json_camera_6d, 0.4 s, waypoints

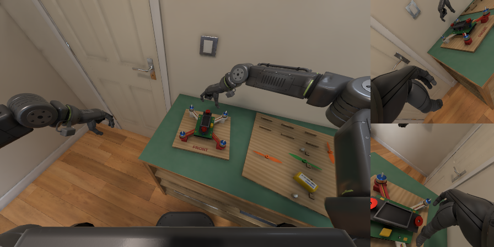R 120 -100 609, 0 64 77, -85 -41 34, 49, tips 12 -6 104, 13 76 101, 5 37 63, -8 34 55, -18 33 50. L -315 21 490, 0 64 77, -50 67 -56, 32, tips 13 -17 104, 20 -62 105, 5 -62 105, -8 -34 55, -18 -32 50. Base. Head 0 50. Camera 561, 0 -64 -77
{"right": {"position": [0.120, -0.100, 0.609], "rotation": [-0.534, 0.647, -0.544, -0.845, -0.409, 0.344], "gripper": 0.049, "thumb": [0.012, -0.006, 0.104], "index": [0.013, 0.076, 0.101], "middle": [0.005, 0.037, 0.063], "ring": [-0.008, 0.034, 0.055], "little": [-0.018, 0.033, 0.050]}, "left": {"position": [-0.315, 0.021, 0.490], "rotation": [0.867, 0.384, -0.317, -0.498, 0.666, -0.556], "gripper": 0.032, "thumb": [0.013, -0.017, 0.104], "index": [0.020, -0.062, 0.105], "middle": [0.005, -0.062, 0.105], "ring": [-0.008, -0.034, 0.055], "little": [-0.018, -0.032, 0.050]}, "base": [0.000, 0.000, 0.000], "head": [0.002, 0.871]}

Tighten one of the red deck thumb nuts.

{"right": {"position": [0.119, -0.100, 0.612], "rotation": [-0.077, 0.762, -0.643, -0.997, -0.062, 0.047], "gripper": 0.036, "thumb": [0.012, 0.003, 0.097], "index": [0.013, 0.067, 0.091], "middle": [0.005, 0.037, 0.062], "ring": [-0.008, 0.034, 0.055], "little": [-0.018, 0.033, 0.050]}, "left": {"position": [-0.315, 0.021, 0.490], "rotation": [0.867, 0.384, -0.317, -0.498, 0.666, -0.556], "gripper": 0.032, "thumb": [0.013, -0.017, 0.104], "index": [0.020, -0.061, 0.105], "middle": [0.005, -0.062, 0.105], "ring": [-0.008, -0.034, 0.056], "little": [-0.018, -0.032, 0.049]}, "base": [0.000, 0.000, 0.000], "head": [0.001, 0.871]}
